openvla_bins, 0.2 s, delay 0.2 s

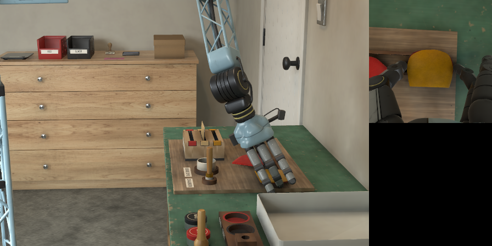R 247 136 1608, 45 86 24, 5 25 -97, 108, tips 0 -67 176, 30 116 165, 0 65 178, -30 108 169. Camera 569, 0 -97 -25

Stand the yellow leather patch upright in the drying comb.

128 128 128 128 128 128 150 128 132 128 128 128 128 128 125 128 128 128 128
